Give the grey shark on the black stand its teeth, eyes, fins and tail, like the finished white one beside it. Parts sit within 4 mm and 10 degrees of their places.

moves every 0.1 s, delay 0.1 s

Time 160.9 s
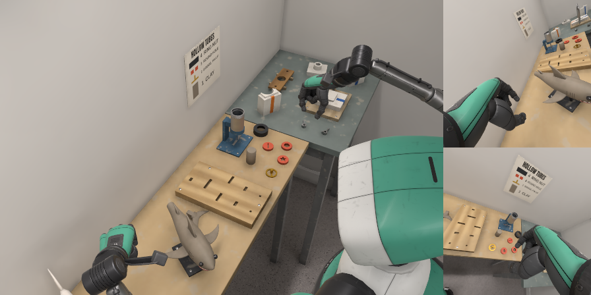C544 R555689479496600491430504572020t515523624i515571626m507543575r490540566l478539560e651670448 L443713385505597526518524405016t515475624i515431626m507457574r490460566l478461560e487733313

R465523487503480503500
R468521488503480503500
R470520488503480503500
R471519489503480503500
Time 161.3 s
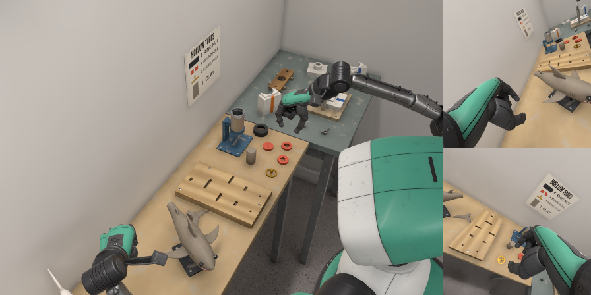C544 R541698474495600494413499550020t515523624i515572626m507543575r490540566l478539560e645674452 L443713385505597526518524405016t515475624i515431626m507457574r490460566l478461560e487733313

R472519489503480503500
R473518489503480503500
R474518489502480502500
R474517489502480503500
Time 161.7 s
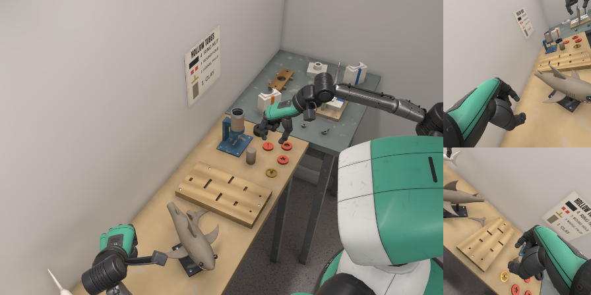C544 R530705470493600496403494524020t515523624i515572626m507543575r490540566l478539560e637679456 L443713385505597526518524405016t515475624i515431626m507457574r490460566l478461560e487733313

R474518489503480503500
R474518489503480503500
R474518490503480502500
R474518490503480503500e475514506
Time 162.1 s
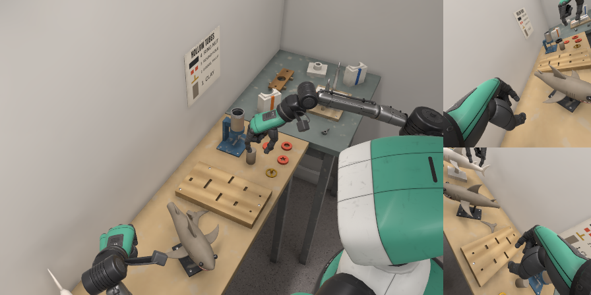C544 R520712466491600497401491496020t515523624i515572626m507543575r490540566l478539560e628686460 L443713385505597526518524405016t515475624i515431626m507457574r490460566l478461560e487733313

R474518489503480503500e474512505
R473518489503481503500
R473518489503480503500
R472519489503480503500
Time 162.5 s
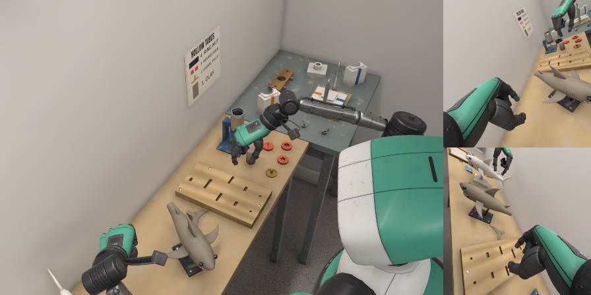C544 R509720461488599498406488468020t515523624i515572626m507543575r490540566l478539560e616691461 L443713385505597526518524405016t515475624i515431626m507457574r490460566l478461560e487733313

R471520488502480503500
R470521487502480502500
R469522487503480503500
R467522487503480503500
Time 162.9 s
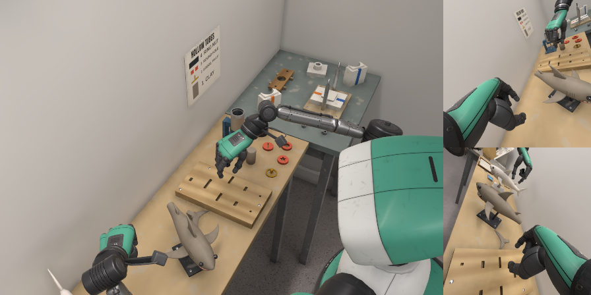C544 R497728457485599497419486443020t515523624i515572626m507543575r490540566l478539560e601698460 L443713385505597526518524405016t515475624i515431626m507457574r490460566l478461560e487733313

R464524487503480503500
R461526486503480503500
R459529485503481503500
R460531485503482503500
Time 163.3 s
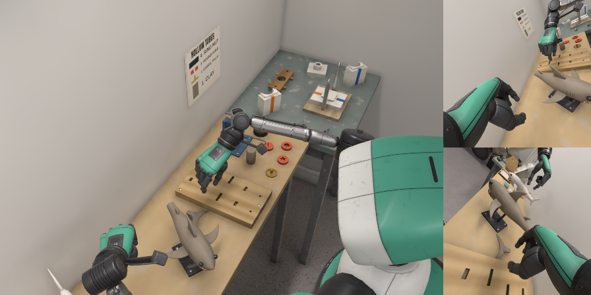C544 R484737452483598496436486425020t515523624i515572626m507543575r490540566l478539560e586701457 L443713385505597526518524405016t515475624i515431626m507457574r490460566l478461560e487733313

R464531487503484503500
R476526492503487502500
R487519496502491502500
R496510500
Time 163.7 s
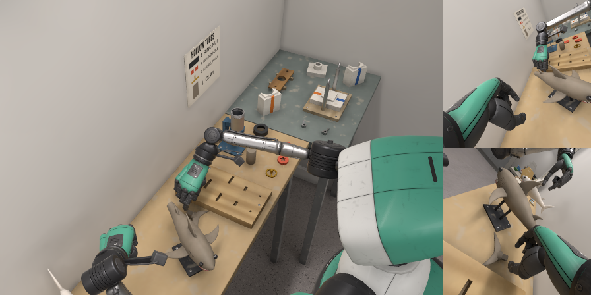C544 R470750446480598495457487411020t515523624i515572626m507543575r490540566l478539560e564701446 L443713385505597526518524405016t515475624i515431626m507457574r490460566l478461560e487733313

hold
hold
hold
hold
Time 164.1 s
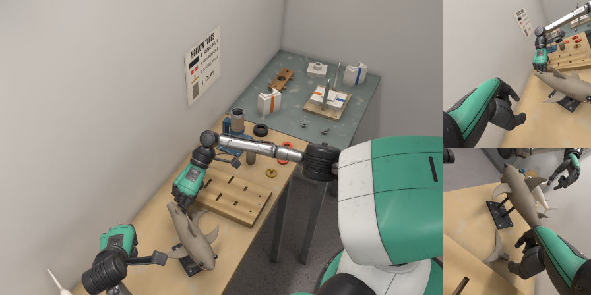C544 R469752446479598495459487410020t515523624i515572626m507543575r490540566l478539560e563702445 L443713385505597526518524405016t515475624i515431626m507457574r490460566l478461560e487733313

R500508499500501498500t500505500i500494500
R499515499501501496500
R499517499t500505500i500494500
R499512500t500504500i500494500
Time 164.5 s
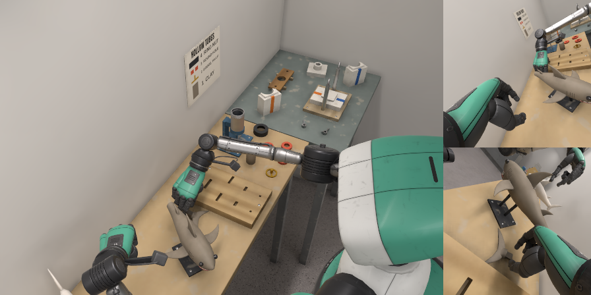C544 R469755446483598496457489410014t515526624i515567626m507543575r490540566l478539560e562702444 L443713385505597526518524405016t515475624i515431626m507457574r490460566l478461560e487733313

R501508500t500504500i500494500
R501504500t500504500i500494500
R500502500t500504500i501494500
Rt500504500i501494500
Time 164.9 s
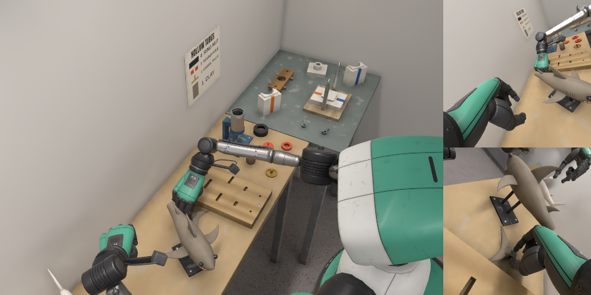C544 R469759446483598496457489410005t515531624i516559626m507543575r490540566l478539560e561703442 L443713385505597526518524405016t515475624i515431626m507457574r490460566l478461560e487733313

Rt500504500i501493500
R500499500t501504499i501495498m500500499
Rt501509497i502489495m500500497r500500498l500500498
Rt502516495i503484493r500500497l501500497
